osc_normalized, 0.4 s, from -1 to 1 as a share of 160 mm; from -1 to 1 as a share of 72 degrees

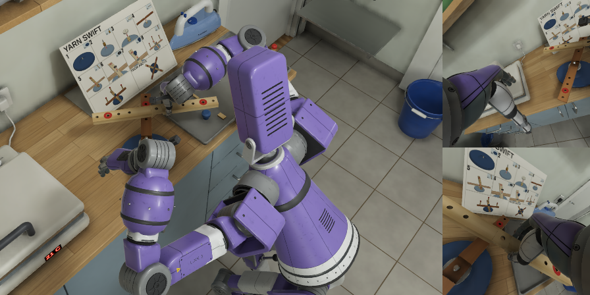R 509 -103 164, 3 2 -100, 69 -72 0, 30, tips 16 24 124, 24 69 125, 7 69 125, -10 42 56. L 375 280 336, 0 0 -100, -100 0 0, 96, tips 15 12 123, 21 -106 124, 4 -106 125, -13 -107 122. Base. Camera -130 843 1465, 25 -55 -80, -86 -50 8

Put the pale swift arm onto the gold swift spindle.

[-0.105, 0.476, -0.075, 0.004, -0.009, -0.095, 0.69, 0.000, 0.000, 0.000, 0.000, 0.000, 0.000, 0.000, 0.000, 0.000, 0.000, 0.000, 0.000, 0.000, 0.000, 0.000, 0.000, 0.000, 0.000, -1.00, 0.000, 0.000, 0.000, 0.000, 0.000, 0.000, 0.000, 0.000, 0.000, 0.000, 0.000, 0.000, 0.000, 0.000, 0.000]
